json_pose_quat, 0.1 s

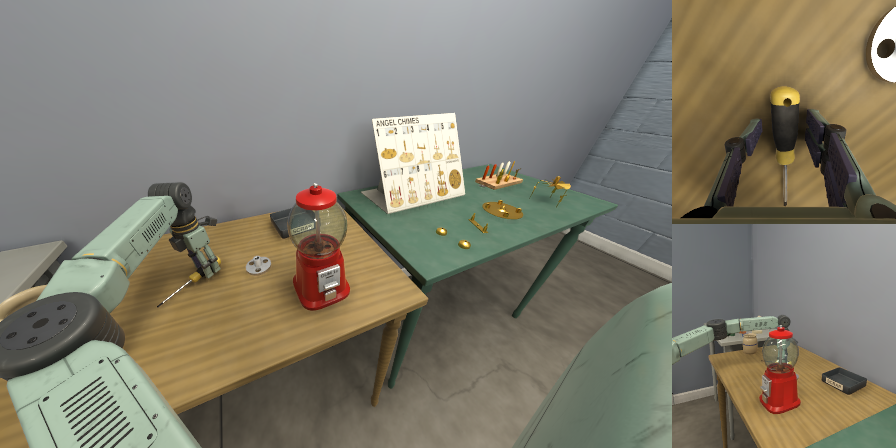R 887 11 25, 2 -2 -100, -87 -49 0, 56. Base. Camera 230 -49 521, 70 -46 -55, -55 -83 0
{"arm": {"position": [0.887, 0.011, 0.025], "rotation": [0.005, 0.862, -0.506, 0.012], "gripper": 0.056}, "base": [0.000, 0.000, 0.000]}

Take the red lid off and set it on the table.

{"arm": {"position": [0.883, 0.006, 0.058], "rotation": [0.016, 0.860, -0.510, 0.016], "gripper": 0.091}}
